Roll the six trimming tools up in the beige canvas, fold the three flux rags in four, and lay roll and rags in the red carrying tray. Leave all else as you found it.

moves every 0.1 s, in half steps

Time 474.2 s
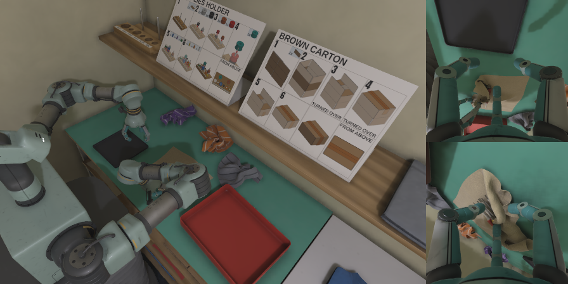C546 R464754426546583532417528547039t500471645i523514644m477513644e497680381 L428732482500600500507500600069t500542647i537479647m463479646e358677482

R494500491506500491500t500507499i491495498m509495498e477478520
R494498491t500498502i504502503m495503503e483478515 L501496496
R494500489503500496500t500504500i496497500m504498500
R494500489t500500501i503501502m497502502
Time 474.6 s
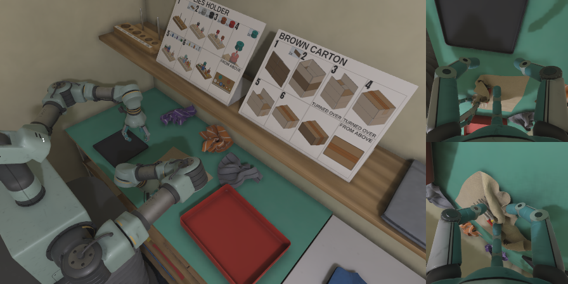C546 R463754425549581534418530548038t500471646i523513646m477513646e494676384 L428732482500600500507500600069t500542647i537479647m463479646e358677482

R494500489t500505499i494496498m506496498
R494502491t500501501i500500501m500500501
R494502491t500505499i493497498m507496498
R494504491500500502500t500515494i482490491m518490491
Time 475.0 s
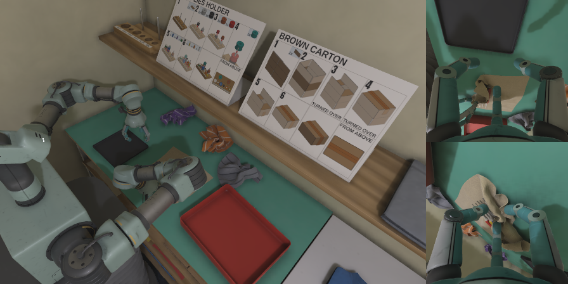C546 R462755423549580534418530548029t500476645i518511645m481511645e493676385 L428732482500600500507500600069t500542647i537479647m463479646e358677482

R496502491t500504500i498499501m502499501
R497502493497500504500t500498501i503502502m497502502
R499502496495500505500t500504499i495497499m505497499
R498502498492500511500t500517493i480488488m520488488
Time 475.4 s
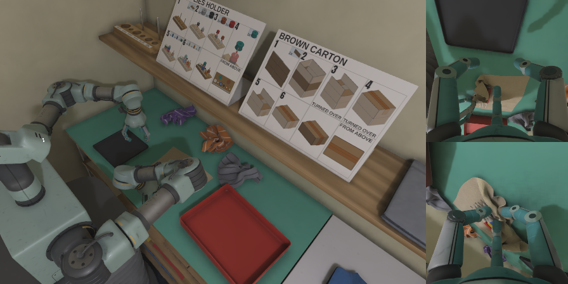C546 R461755423547582532417529547013t500483643i511507643m489507643e493677385 L428732482500600500507500600069t500542647i537479647m463479646e358677482

R500502498491500514500t500524487i472483479m529483479
R502502498488500518500t500519489i477487482m523487482
R502502498485500521500t500515492i479490485m520489485
R502502498485500523500i480490486m519490486
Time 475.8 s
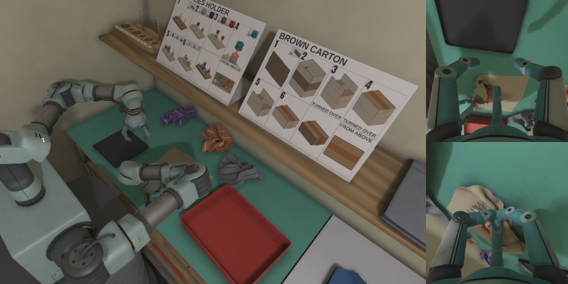C546 R461756423539589526414524546001t500490642i508503641m493503641e498679381 L428732482500600500507500600069t500542647i537479647m463479646e358677482

R500502498485500523500t500518490i476488482m523487482
R500504498485500521500t500520487i473486477m526485478
R500502498485500521500t500522486i472485475m527484476
R500502498486500519500t500523484i470485473m528484474
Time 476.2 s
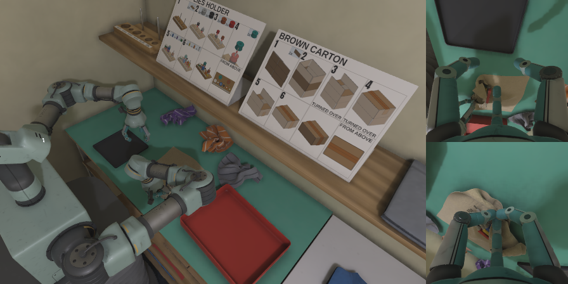C546 R461757423527595518412517544001t500490642i508503642m494503641e502682377 L428732482500600500507500600069t500542647i537479647m463479646e358677482

R500502498488500520500
R498502498488500520500e513510484
R498502498488500518500
R498502498488500516500
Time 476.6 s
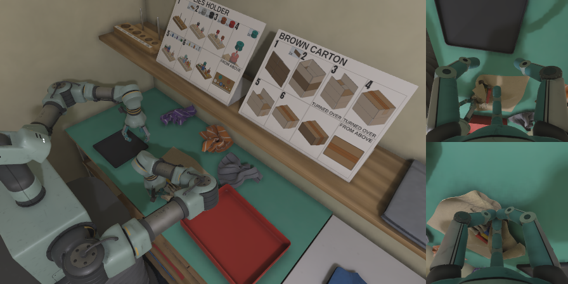C546 R461758422517598511410511543001t500490642i508503642m494503641e504684374 L428732482500600500507500600069t500542647i537479647m463479646e358677482

R498500498491500512500
hold
hold
hold
